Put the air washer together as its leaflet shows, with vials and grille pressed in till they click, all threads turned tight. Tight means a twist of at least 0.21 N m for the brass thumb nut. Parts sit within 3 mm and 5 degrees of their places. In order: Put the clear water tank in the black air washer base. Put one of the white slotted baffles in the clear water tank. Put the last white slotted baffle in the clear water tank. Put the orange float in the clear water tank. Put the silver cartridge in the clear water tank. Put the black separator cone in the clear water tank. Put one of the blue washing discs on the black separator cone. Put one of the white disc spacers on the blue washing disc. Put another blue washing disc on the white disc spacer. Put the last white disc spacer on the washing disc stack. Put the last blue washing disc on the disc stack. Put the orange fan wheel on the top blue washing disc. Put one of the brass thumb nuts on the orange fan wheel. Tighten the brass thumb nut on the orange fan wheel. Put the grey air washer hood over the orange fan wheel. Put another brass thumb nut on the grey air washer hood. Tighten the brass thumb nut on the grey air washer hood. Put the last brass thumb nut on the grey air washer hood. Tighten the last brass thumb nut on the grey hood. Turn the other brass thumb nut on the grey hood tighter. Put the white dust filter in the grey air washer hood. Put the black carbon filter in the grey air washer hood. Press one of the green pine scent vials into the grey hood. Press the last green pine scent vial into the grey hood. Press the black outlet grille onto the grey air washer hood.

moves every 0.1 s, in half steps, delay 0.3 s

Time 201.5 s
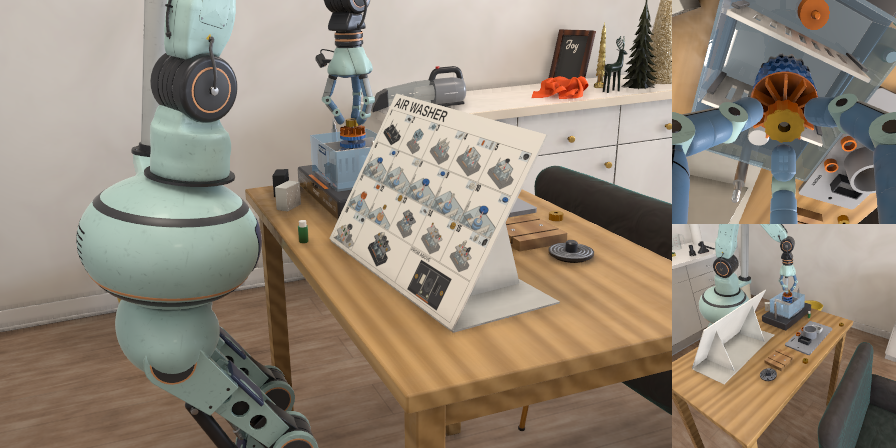C519 R508573641500600500590500544033t500475646i521512646m478512646e460453596

R500500500499384498500
R500500500500384500500
R500500500498384501500
R500500500499384498500
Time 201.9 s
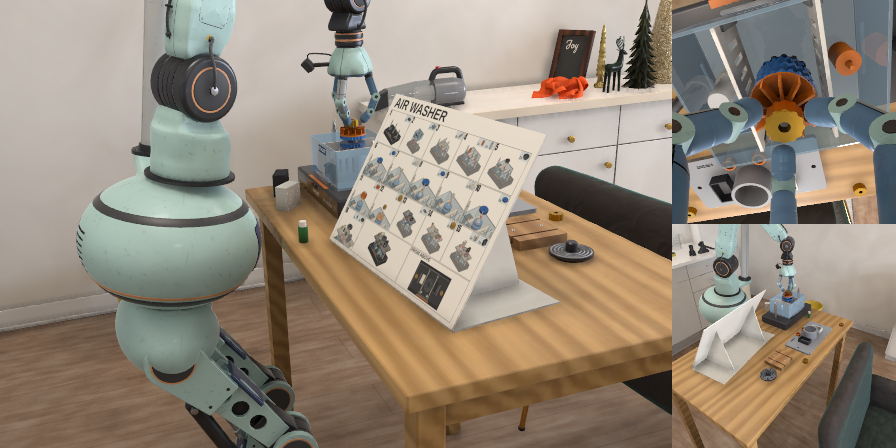C519 R508573641500600500534500594033t500475646i521512646m478512646e459453596

R500500500500384500500
R500500500500384500500
R500500500499384498500
R500500500499382498500
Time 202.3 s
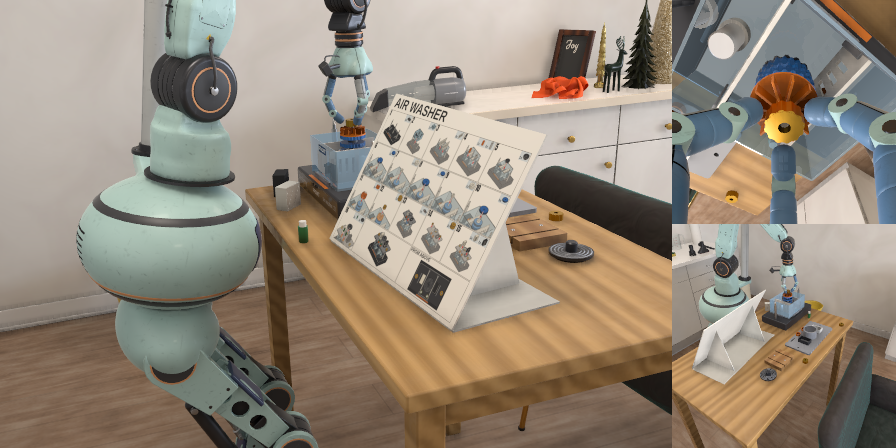C519 R508573641500600500449500586033t500475646i521512646m478512646e460453596

R500500500500384500500
R500500500500384500500
R500500500500394500500
R500500500500432500500
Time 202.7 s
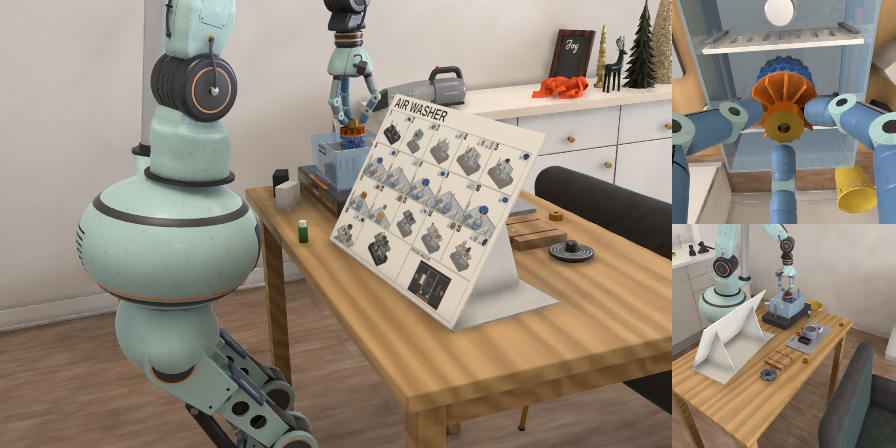C519 R508573641500600500401500516033t500475646i521512646m478512646e459453596

R500500500500474500500
hold
hold
hold
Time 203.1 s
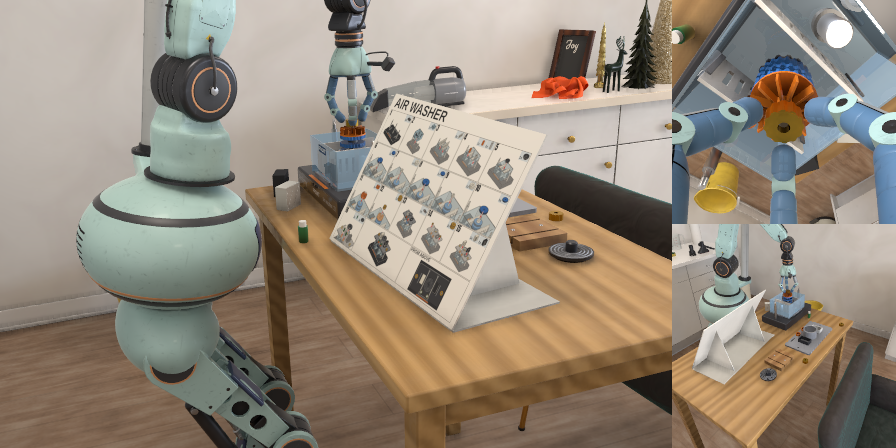C519 R508573641500600500416500446033t500475646i521512646m478512646e460453596

hold
R502502499
hold
R500502500
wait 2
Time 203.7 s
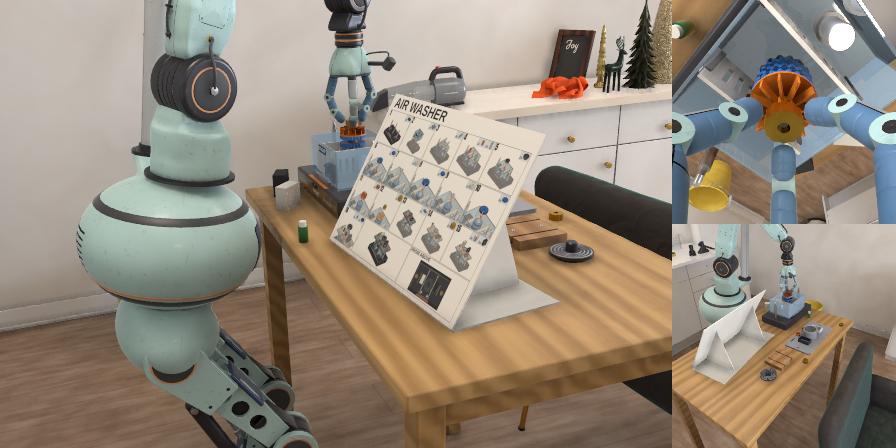C519 R508573641500600500417500445033t500475646i521512646m478512646e460454596

hold
R500500500500504500500t500505500i497498500m504498500
R500500500500510500500
R500500500500524500500t500505500m504498500
R500500500500544500500t500505500i497498500m504498500
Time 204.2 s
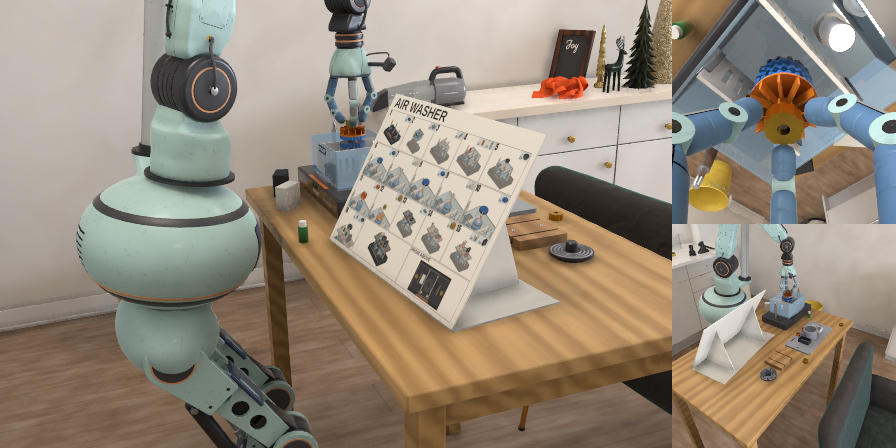C519 R508574641500600500416500445033t500476646i521512646m478512646e460454596

R500500500500576500500t500499500i497499501m500500501
R500500500500602500500t500499500i496499501m499500500
R500500500500614500500t500507497i494497497m508495496
R500500500500618500500t500514494i486493492m516490491
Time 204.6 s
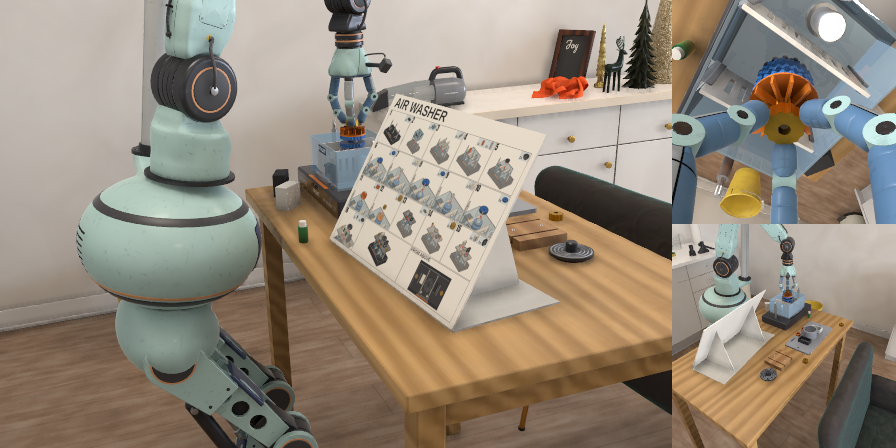C519 R508574641500600500405500468025t500480647i518510646m482511647e460454596

R500500500500618500500t500518491i480489487m521487487
R500500500500618500500t500516492m520487488
R500498500500620500500i481490489m519487489
R501498502501618502500i481491489
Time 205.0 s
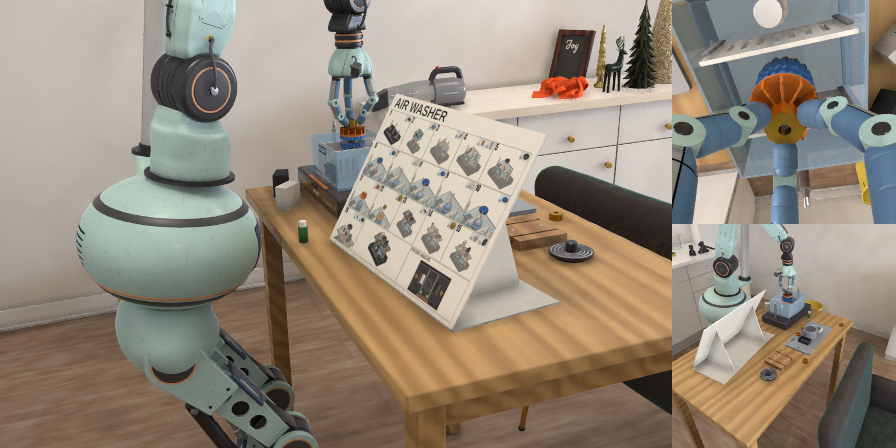C519 R508574641500600500413500550022t500482646i517509646m484511646e460454596

R501498502501616502500
R500498500500614500500
R500498500502618499500
R501498502502618499500
